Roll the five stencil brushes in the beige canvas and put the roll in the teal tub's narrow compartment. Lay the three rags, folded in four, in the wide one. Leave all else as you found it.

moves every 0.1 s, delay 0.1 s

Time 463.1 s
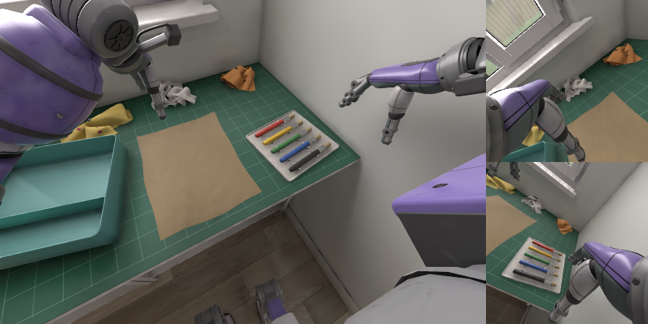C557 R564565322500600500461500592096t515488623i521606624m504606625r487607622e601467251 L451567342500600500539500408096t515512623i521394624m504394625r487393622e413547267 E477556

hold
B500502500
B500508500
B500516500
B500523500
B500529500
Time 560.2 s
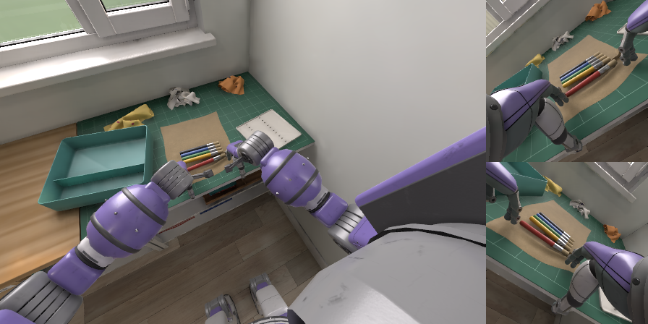C556 R495642346502600495454506588081t515499624i524595626m506595625r490540566e562600278 L454642327502600495546495411080t515500625i523405626m507406625r490460566e421590245 E477556

Re501508503 Le496508502
R500499500e501513504 Le495513503
Re501516505 L499498500e494517505
R499497501e500519507 Le493519506
Re500521508 Le494522507
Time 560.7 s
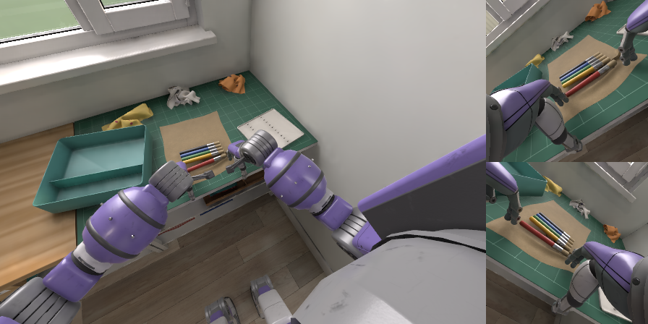C557 R497638332503600495454506588081t515499624i524595626m506595625r490540566e563601265 L455639313502600495546494411080t515500625i523405626m507406625r490460566e420591232 E477556

Re499523509 Le495523508
R500499500e499524509 Le495524509
R500499501e498523509 L500499501e496523509
R500500501e497522509 Le497521509
Re497519509 L500500500e498519508
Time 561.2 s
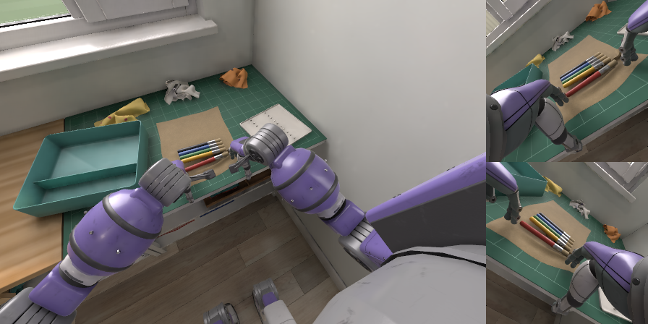C556 R500627334502600495454506589081t515499624i524595626m506595625r490540566e567601272 L459627316502600495546495411080t515500625i523405626m507406625r490460566e421592238 E477556

R500501500e497516508 L500500500e498516507
Re498513506 L500501500e499513506
L500501500e500509504
R500501500 Le500505502
hold
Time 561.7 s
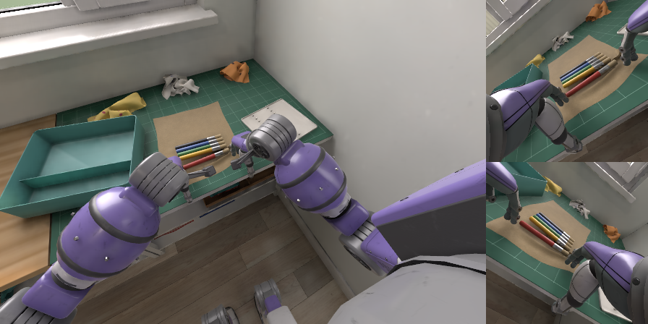C557 R501617331502600495455506589081t515499624i524595626m506595625r490540566e565599271 L459617313502600495545495411080t515500625i523405626m507406625r490460566e420589239 E477556

hold
hold
R500501502
R499501506 L500502499
R498501511 L500502499
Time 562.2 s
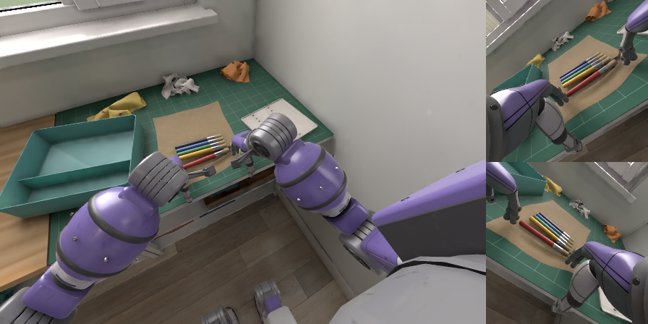C557 R501616332502600495455506589081t515499624i524595626m506595625r490540566e565599271 L459616313502600495545495411080t515500625i523405626m507406625r490460566e420589239 E477556

R498501514 L500503499
R499502513 L500503499
R499503509 L500504499500499500500
R499504505 L500505499
R499506501 L501505499
